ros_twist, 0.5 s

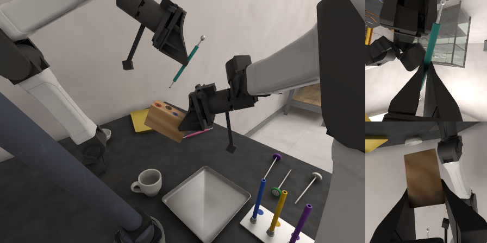R 254 86 1007, -39 87 -32, -92 -40 4, 44. L 280 104 1177, 47 -66 -58, 82 58 1, 8. Camera -97 -207 1275, 66 57 -49, 64 -77 -3

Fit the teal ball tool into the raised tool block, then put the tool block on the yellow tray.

right_twist: {linear: {x: 0.000, y: 0.000, z: 0.000}, angular: {x: 0.00, y: 0.00, z: 0.00}}
right_gripper: {position: 0.034}
left_twist: {linear: {x: -0.035, y: -0.025, z: -0.053}, angular: {x: -0.12, y: -0.15, z: -0.22}}
left_gripper: {position: 0.005}
